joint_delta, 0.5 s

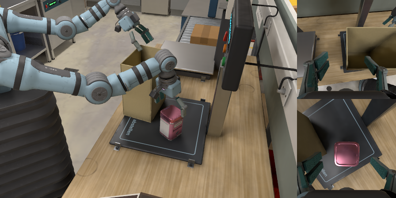R joints 59 11 51 10 -99 -19, 578 -293 154, 21 4 -98, 22 -98 0, 120. L joints 68 -9 52 23 -90 -37, 627 19 288, 39 -51 -77, -79 -62 1, 95. Torso joints 480. Camera 113 -927 775, 40 70 -60, 87 -49 1

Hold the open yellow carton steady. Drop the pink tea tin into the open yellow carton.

R501491401493603494501 L520483372492610472448
